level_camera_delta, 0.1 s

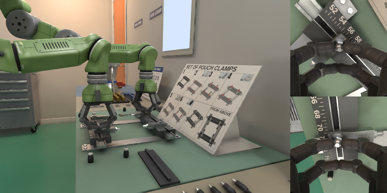R -148 217 598, 0 100 0, 97 0 25, 8, tips 19 -13 131, 18 11 131, -18 6 130, -18 -6 129. L 5 219 824, 0 100 0, 92 0 -40, 9, tips 18 13 131, 18 -12 131, -18 -6 129, -18 6 129. Base. Camera 273, 0 18 98, 100 -1 0

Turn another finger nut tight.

R491501500500556500492t500507496i500487493m500491495r500508495 L493501505500553500491t500493496i500510495m500509495r500492495 B500500500
